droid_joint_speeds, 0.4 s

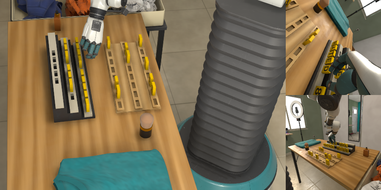R joints -26 66 96 71 -26 -40, 369 -532 116, 18 -27 -95, 83 56 0, 21, tips 14 29 124, 24 65 125, 6 65 126, -10 41 66, -21 39 59. Torso joints 437. Base. Camera 1541 267 1322, -64 -30 -71, -48 87 6

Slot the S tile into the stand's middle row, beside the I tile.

[0.01, 0.25, -0.35, 1.65, -0.39, -1.88, 0.78, 0.000, 0.000, 0.000, 0.000, 0.000, 0.000, 0.000, 0.000, 0.000, 0.000, 0.000, 0.000, 0.000, 0.000, 0.000, 0.000, 0.000, 0.000, 0.000]
